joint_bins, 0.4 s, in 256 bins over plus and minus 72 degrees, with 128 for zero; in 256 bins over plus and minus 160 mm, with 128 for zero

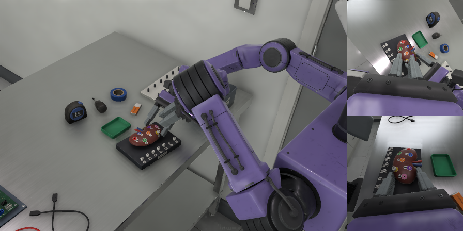R joints 103 -1 14 54 -151 72 -149, 611 0 50, -7 82 -57, 98 17 12, 58. L joints 128 -3 49 95 68 82 117, 548 32 146, 54 36 -76, 72 -66 20, 20. Torso joints 710. Camera -84 771 981, 48 -60 -64, -73 -67 8

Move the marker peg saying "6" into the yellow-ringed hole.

128 128 128 128 128 128 128 133 129 128 128 129 129 127 128 55 128
